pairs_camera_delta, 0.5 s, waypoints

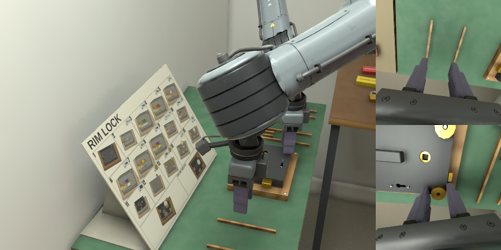R 272 54 1372, 2 86 52, 5 -52 85, 32. L 118 160 1074, 1 85 52, 31 -50 81, 40. Base. Camera 826, -2 -86 -52

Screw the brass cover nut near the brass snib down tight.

R: position x=+0 y=+0 z=+0 rotation rx=-1.0 ry=-57.7 rz=-34.9 | L: position x=+0 y=+0 z=+0 | base forward=+0 left=+0 turn_left=+0.0
